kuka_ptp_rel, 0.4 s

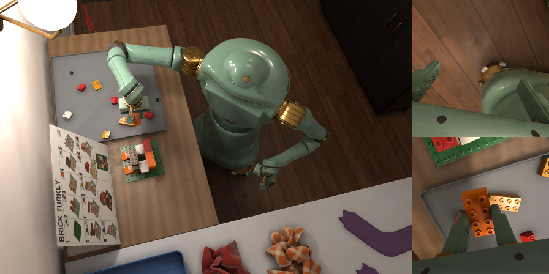R joints 120 65 -71 116 -133 146 -44, 483 -314 913, -1 -1 -100, 64 -77 0, 30. L joints -13 38 -12 129 53 -101 62, 286 292 494, 1 0 -100, -1 -100 0, 110. Torso joints 106. Base. Camera 962 141 2122, -41 -12 -90, -48 87 11

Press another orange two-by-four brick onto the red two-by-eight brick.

R: PTP_REL {A1 2.92, A2 -16.51, A3 -4.67, A4 -12.22, A5 0.62, A6 -3.48, A7 2.29}
R: GRIP(0.9)
L: PTP_REL {A1 0.04, A2 -0.05, A3 -0.08, A4 -0.21, A5 -0.09, A6 0.15, A7 -0.12}
SET_torso({t1 0.9})
